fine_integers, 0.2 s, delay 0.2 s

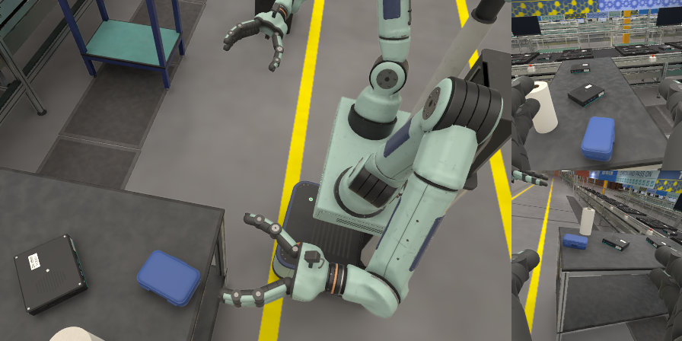R 508 -72 315, 21 97 -15, 97 -19 14, 138, tips 0 -81 177, 15 80 179, -15 80 179. L 335 574 342, 99 2 -10, 2 -100 0, 149, tips 0 86 177, 15 -85 178, -15 -85 178. Camera 268 833 1074, 11 -54 -83, -96 -28 5
50811,-7222,31534,-14157,-13244,-13745,13825,0,-8120,17705,1517,7955,17859,-1517,7954,17859,33514,57430,34209,-23173,-322,-21009,14891,0,8637,17693,1517,-8503,17838,-1517,-8503,17838

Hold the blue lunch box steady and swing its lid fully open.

51431,2285,28840,-13970,-15072,-14030,11310,0,-7001,17617,1517,6345,17760,-1517,6345,17760,34754,58015,29865,-23880,363,-20232,12251,0,6827,18119,1517,-7059,18205,-1517,-7059,18205
